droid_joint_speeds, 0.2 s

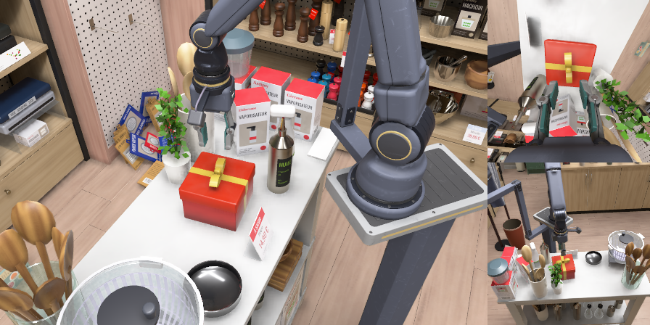R joints 51 14 10 123 -4 43 -96, 352 -218 192, -1 0 -100, 85 -52 0, 38. Camera 532 431 761, -25 -68 -69, -94 34 0

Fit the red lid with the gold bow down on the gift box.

done
